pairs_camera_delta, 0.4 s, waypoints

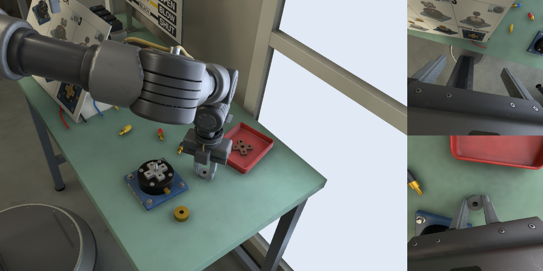R 2 95 960, -7 72 69, 94 28 -19, 28. L -378 -329 875, -7 72 70, 63 57 -53, 110. Camera 749, 7 -72 -70

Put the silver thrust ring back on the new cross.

R: position x=-5 y=-36 z=-38 rotation rx=+0.6 ry=-4.8 rz=-4.8 grip=-10
